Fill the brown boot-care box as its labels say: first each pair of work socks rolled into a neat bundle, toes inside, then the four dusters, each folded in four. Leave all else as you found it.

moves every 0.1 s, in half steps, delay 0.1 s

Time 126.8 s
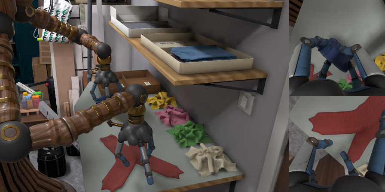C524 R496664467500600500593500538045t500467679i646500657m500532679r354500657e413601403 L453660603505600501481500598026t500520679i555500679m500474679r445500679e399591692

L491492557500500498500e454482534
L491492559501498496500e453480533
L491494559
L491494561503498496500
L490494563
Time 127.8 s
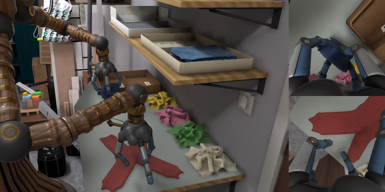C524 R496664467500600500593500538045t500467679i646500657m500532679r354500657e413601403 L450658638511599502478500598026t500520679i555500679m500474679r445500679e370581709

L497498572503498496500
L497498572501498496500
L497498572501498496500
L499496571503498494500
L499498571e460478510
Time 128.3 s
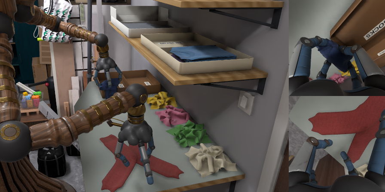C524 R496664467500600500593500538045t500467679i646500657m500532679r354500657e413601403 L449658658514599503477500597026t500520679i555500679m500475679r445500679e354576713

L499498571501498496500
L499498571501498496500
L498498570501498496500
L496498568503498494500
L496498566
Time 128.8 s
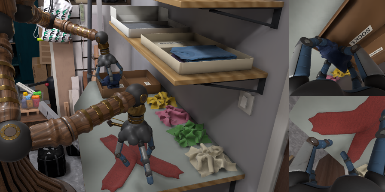C524 R496664467500600500593500538045t500467679i646500657m500532679r354500657e413601403 L450658678518598504475500597026t500520679i555500679m500475679r445500679e343571715

L496498566501498496500
L496498566
L494500566
L494502566502500502500e495484503
L494504564e499484504
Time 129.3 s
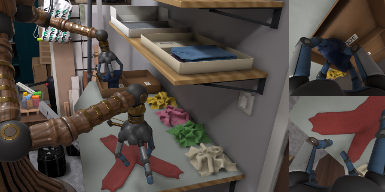C524 R496664467500600500593500538045t500467679i646500657m500532679r354500657e413601403 L449658697520598505474500597026t500520679i555500679m500475679r445500679e335569715

L495504560500500502500
L493506560
L494508554
L493510545500498502500
L494512542499498506500
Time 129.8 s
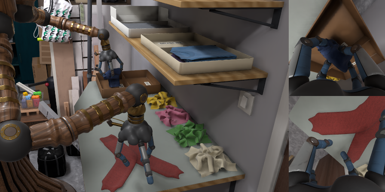C524 R495664467500600500593500538045t500467679i646500657m500532679r354500657e413601403 L448660714518598504474501597026t500520679i555500679m500475679r445500679e334567715

L495518536499500508500
L496532528498500512500
L497542522498500514500e548508501
L498544514498500512500e544508501
L499542504499500510500
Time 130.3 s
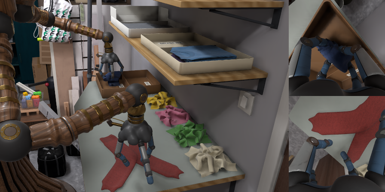C524 R496664467500600500593500538045t500467679i646500657m500532679r354500657e413601403 L447669722508600502474500597026t500520679i555500679m500475679r445500679e341568715

L498542498499500510500
L498540498499500508500
L500524498499500504500
hold
hold
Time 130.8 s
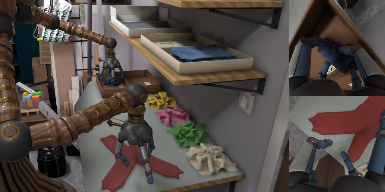C524 R496664467500600500593500538045t500467679i646500657m500532679r354500657e413601403 L447679722501600500474501597024t500520679i555500679m500476679r445500679e348572714

hold
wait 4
Lt500510498i510500499m500493499r490500500
hold
Lt500510498i509500500
Lt500514500m500492500
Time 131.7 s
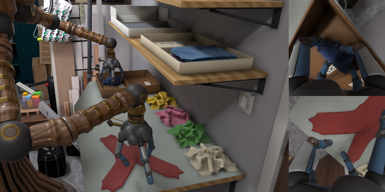C524 R496664467500600500593500538045t500467679i646500657m500532679r354500657e413601403 L447679722501600500474500597034t500527677i561500679m500473677r439500679e348573714

Lt500517501m500491500
Lt500517502m500490501
Lt500519501m500489501
Lt500520501m500488502
L498498500500500500500t500520500m500490501
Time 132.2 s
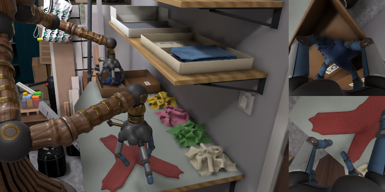C524 R496664467500600500593500538045t500467679i646500657m500532679r354500657e413601403 L447679722501600500474500597068t500548678i565500679m500461678r436500679e348573714

Lt500511501
Lt500497501
Lt500491501
Lt500492501
hold
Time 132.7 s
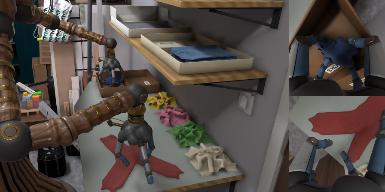C524 R496664467500600500593500538045t500467679i646500657m500532679r354500657e413601403 L447679723501600500474500597089t500560680i565500679m500451679r436500679e348572714

L499498496
hold
hold
L500498498
hold
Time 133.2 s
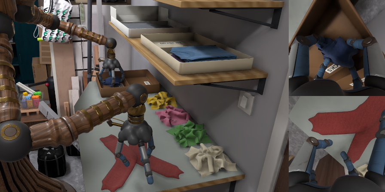C524 R496664467500600500593500538045t500467679i646500657m500532679r354500657e413601403 L447679722501600500474500597086t500557680i565500679m500451679r436500679e348573714

hold
hold
L498486498
L498474498500500498500
L498468500501500496500
L498466500501500496500
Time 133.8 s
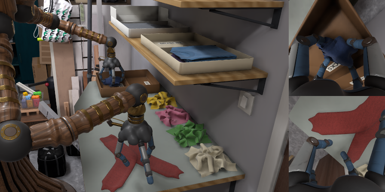C524 R496664467500600500593500538045t500467679i646500657m500532679r354500657e413601403 L447676722501600500474500597086t500557680i565500679m500451679r436500679e348571715

L496462497501500492500
L496458497504500488500e469482503
L495458493504500484500e461482502
L494460489504500484500
L492466485504496488500
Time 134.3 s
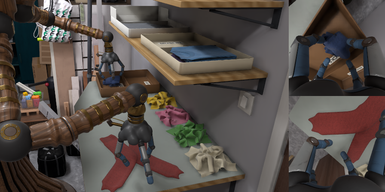C524 R496664467500600500593500538045t500467679i646500657m500532679r354500657e413601403 L447666721510599503474500597086t500557680i565500679m500451679r436500679e339567716

L493472481501490494500
L494478475500488498500
L495482469500490498500
L495486465498490498500
L495490469500492500500
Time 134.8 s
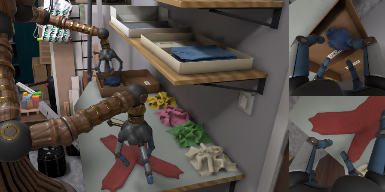C524 R496664467500600500593500538045t500467679i646500657m500532679r354500657e413601403 L446659716516598506467500594086t500557680i565500679m500451679r436500679e332565715

L495494479500496500500
hold
hold
hold
Lt500503501i504500501m500496501r495500501
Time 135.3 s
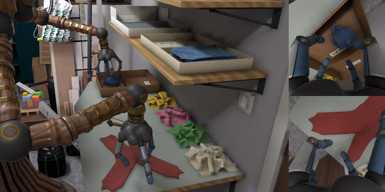C524 R496664467500600500593500538045t500467679i646500657m500532679r354500657e413601403 L445658711516598506463500593086t500557680i565500679m500451679r436500679e332566715

Lt500516503i519500501m500482504r479500502
Lt500533503i554500495m500461505r453500499
Lt500541499i564500486m500450500r435500486
Lt500534496i552500484m500456496r446500482
Lt500521496i529500486r464500480
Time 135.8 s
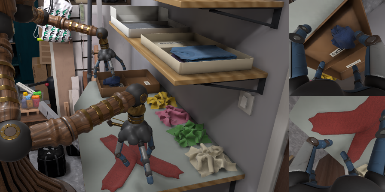C524 R496664467500600500593500538045t500467679i646500657m500532679r354500657e413601403 L445658711516598506463500593166t500594683i620500674m500409683r381500675e332566715

Lt500512497i514500490r482500487
Lt500507499i511500491
Lt500503499i506500495r495500496
Lt500499500i503500497
R504502501t500502500m500498500 L498498484500496500500t500490500i505500496m500505500
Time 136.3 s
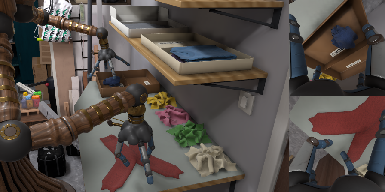C524 R496664467500600500593500538045t500467679i646500657m500532679r354500657e413601403 L445658711516598506463500593195t500611679i643500661m500391679r355500658e332566715

R516504504500496500500t500508497i497500502m500489496r502500502 L497498455498490502500t500487500m500511500
R523508508500492500500t500502500i500500501m500498500r499500500 L496498435497488504500t500489500m500511500e522504501
R527508510500490500500t500505498m500493497r501500501 L496498431497486506500t500492499m500510499
R527508510500490500500t500513494i496500503m500482491r505500504 L497498429497486506500t500494500m500510500
R527510510500490500500t500501500i501500500m500499500r501500500 L497498427497486504500t500495500m500511500
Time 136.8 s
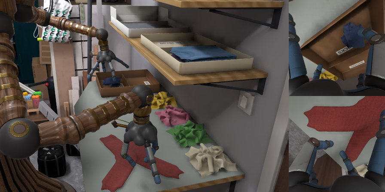C524 R501666469500600500590500544033t500473677i645500658m500526677r355500659e418600405 L444658697513599506453501588172t500596679i646500658m500404679r354500658e335567715

R529510510500490498500t500507497i496500503m500490495r500500499 L497500425497486506500t500494500m500512500
R532510513500490498500t500492504i503500498m500511506r495500496 L499500423497486506500t500493500m500511500
R534510515500488500500t500495503e538490518 L504498422497484506500t500493500m500511500e547518497
R534512515500488500500e538488518 L506498418495484505500t500493500m500512500e553520496
R536512514500488498500r495500496 L509500414495484505500t500493500m500512500e558526493
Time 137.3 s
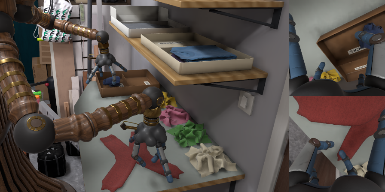C524 R511669473499600500585501553032t500474678i646500658m500525678r358500661e427598409 L445658676507600505440500580145t500586679i646500658m500421679r354500658e343572714

R536512514500488498500m500502501 L513498413495482505500t500492500m500512500e565530487
R536512516500490498500 L515498411497482504500t500492500m500512500e569532484
R534512515500494498500r497500498 L518502410498480502500t500491500m500512500e570536480
R534512515500496498500 L521504404498480502500t500492500m500512500e575540475
R534510515500496498500r498500498 L523504402498480502500t500491500m500512500e579540469
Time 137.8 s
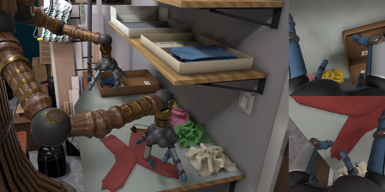C524 R521673477499600500580500560036t500472679i646500658m500527679r355500659e436596415 L449658651503600503426500567115t500573679i646500658m500439679r354500658e360581711

R530510515500494498500r499500499 L525506401498480500500t500488500m500513500
R528510514 L525510401498480500500t500488500m500513500
R526510514500496498500 L525510399498478502500t500488500m500513500
R525508512500496500500 L527510399496478501500t500488500m500513500
R525508512500496500500 L527512399496480499500t500488500m500513500e578538441
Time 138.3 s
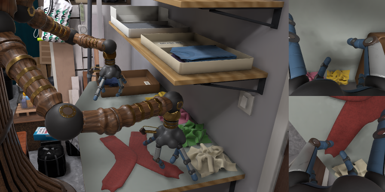C524 R530677481500600500577500564036t500472679i646500658m500527679r354500657e443596422 L457660623501600502414500550080t500556679i646500658m500457679r354500658e383593699

R523506511500496498500 L529512403498480500500t500488500m500513500e576532439
R517504509 L528512405498478500500t500488500m500506500e571534434
L528512407498478500500t500488500m500506499e565532431
L530512409498482500500t500487500e563526431
L531510414498486498500t500494500e559520432
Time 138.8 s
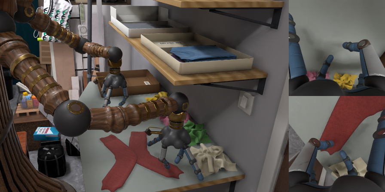C524 R535678483500600500575500566036t500472679i646500658m500527679r354500657e448595427 L465664595499600501405499531048t500537679i646500658m500470679r354500658e403603681

L537508419498488498500t500494497i498500502m500512495r502500502e557514432
L544508420498492498500t500498500i500500499m500501500r499500500e559506432
L552508425498494498500t500495498i499500500m500505498r500500501e559498430
R498498502 L555506429498494498500t500488495i497500503m500514493r505500504e555494431
L556506436498494498500t500500501i503500497m500496502r501500500e551492433
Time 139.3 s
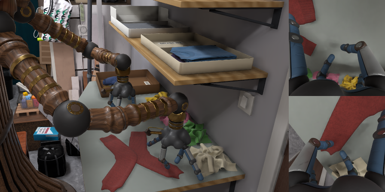C524 R535678483500600500576500566036t500472679i646500658m500527679r354500657e447595426 L478667572499600501402499521032t500529678i642500661m500477677r355500658e420606661

L557508442498494498500t500500501i504500496m499500500r499500499e548488436
L557508446498494498500t500505504i504500496m500488505r496500497
L554508451499494496500
L549512459499494496500
L546514464498494498500m500498501
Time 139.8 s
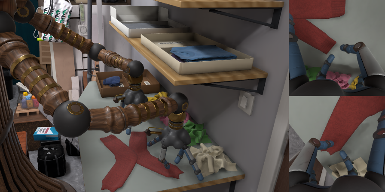C524 R535678483500600500576500565036t500472679i646500658m500527679r354500657e447595426 L493670556499600501401499515035t500528679i645500658m500473678r354500657e433603643

L541522470498496498500
L538534477
L528532486e513494470
L512514498
hold
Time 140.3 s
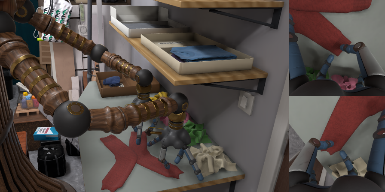C524 R535678483500600500576500565036t500472679i646500658m500527679r354500657e447595426 L503678548499600500401499512036t500528679i646500658m500472679r354500658e438602630

hold
hold
hold
hold
L497498504
hold
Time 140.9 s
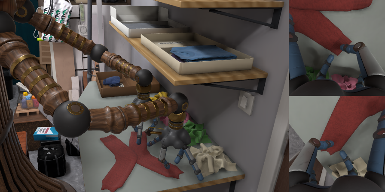C524 R535678483500600500576500566036t500472679i646500658m500527679r354500657e447595426 L503678549500600500401500513036t500528679i646500658m500472679r354500658e438602631

hold
hold
R499504504497500504500 L498506500501500504500
R501510504495500505500 L500512500501500506500
R503514505493500505500 L500514500501500506500
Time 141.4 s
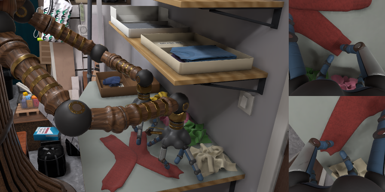C524 R535679484498600499576502566036t500472679i646500658m500527679r354500657e448595427 L503679549498600500401498513036t500528679i646500658m500472679r354500658e438601630

R499512504 L498512502
R498504502 L498506502500500502500
L498500502
hold
hold
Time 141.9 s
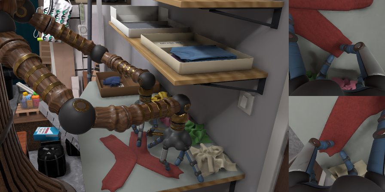C524 R535681484497600497575505565035t500472679i646500658m500527679r354500657e451595430 L503681549495600501401495513036t500528679i646500658m500472679r354500658e438602628

Rt500503500m500498500 Lt500497500m500503500
Rt500505500m500496500 Lt500494500m500505500
Rt500505500
Rt500505500m500496500 Lt500494500m500505500
Rt500505500m500496500 Lt500494500m500505500
Rt500505500m500496500 Lt500494500m500505500
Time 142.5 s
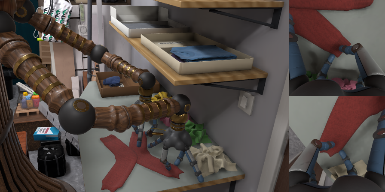C524 R536681484497600497575504565027t500478679i646500658m500524679r354500657e450595430 L503681549495600501401495513026t500522679i646500658m500477679r354500658e438602628

Rt500505500m500496500 Lt500494500m500505500
Rt500505500m500495500 Lt500494500m500505500
Rt500505500 Lt500494500m500505500
Rt500506500m500495500 Lt500494500m500506500
Rt500506499m500495500 Lt500494499m500506499
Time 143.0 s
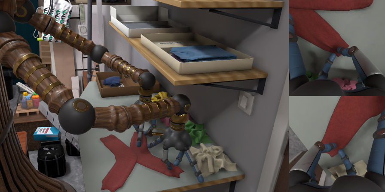C524 R535681484497600497575505565014t500485679i646500658m500519679r354500657e450595430 L503681549495600501401495513010t500513680i646500658m500484679r354500658e438602628

Rt500506499m500495500 Lt500493499m500506499
Rt500506500m500495500 Lt500493500m500506500
Rm500495500 Lm500506500
Rt500505501m500495500 Lt500499498m500507500
Rt500506500m500494500 Lt500484492i497500503m500519488r502500502
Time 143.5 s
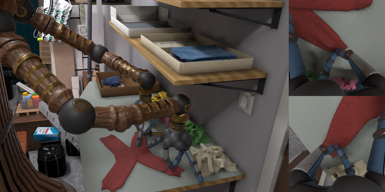C524 R535681484497600497575505565000t500493679i646500658m500513679r354500657e451595430 L503681549495600501401495513000t500508682i646500658m500488681r354500658e439601628

R498502502m500493500 Lt500471484i494500505m500534475r505500505
Rt500502498m500491500 Lt500462477i492500506m500544462r509500508
Rt500510495m500488493r501500501 Li492500506r509500507
Rt500521488i496500503m500473480r507500506 Lt500464476i492500506r508500506
Rt500534480i493500506m500461466 Li492500505r508500506
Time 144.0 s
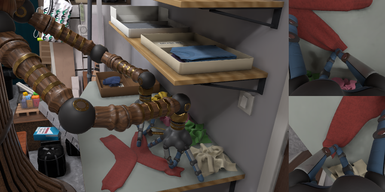C524 R536681484497600497575504565000t500493681i646500658m500508682r354500657e451595430 L503681549495600501401495513000t500505681i638500664m500488681r362500664e439601628

Rt500535477i492500507m500458463r508500506 Li492500505r508500505
Ri492500506r508500506 Li492500505r508500505
Ri492500506r508500506 Li492500505
Ri492500506r508500505 Li492500505r507500504
Ri492500505r508500505 Li492500504r507500504
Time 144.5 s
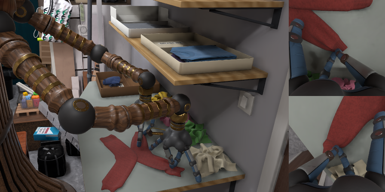C524 R536681484497600497575504565000t500498680i635500667m500510680r365500666e451595430 L503681549495600501401495513000t500505681i626500671m500488681r373500672e439601628

Ri492500505r508500505 Li492500504
Ri496500502r508500505 Li494500503r504500502
R496498501500500500500i495500503r509500505 L498498502500500498500
R496492501502500498500i495500503r508500504 L498492502499500494500
R496486499505500495500i495500503 L496486501499500492500r502500501
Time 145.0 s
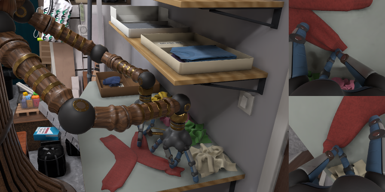C524 R535681484497600497576504565000t500498680i626500672m500510681r377500674e450595430 L503681549495600501401495513000t500505681i616500677m500488681r380500676e439602628

R494480499505500493500r504500502 L494480501499500492500
R494478501505500495500r503500501 L496480501499500492500
R496480501505500495500e496494489 L496482501499500494500
R498484502505500495500 L496484501499500494500
R498486500505500497500 L498486502499500494500
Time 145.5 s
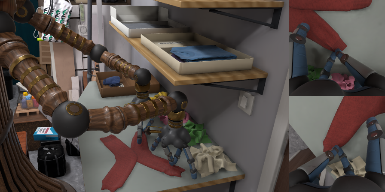C524 R535677484502600502576497565000t500498680i622500675m500510681r384500677e447595425 L503676549503600500401503512000t500505681i616500677m500488681r382500676e437602632

L498492502
Rt500499500i504500497m500496498r491500496
R498498502t500496499i512500492r482500490
Ri517500489m500497498r478500487
Ri517500488r481500488
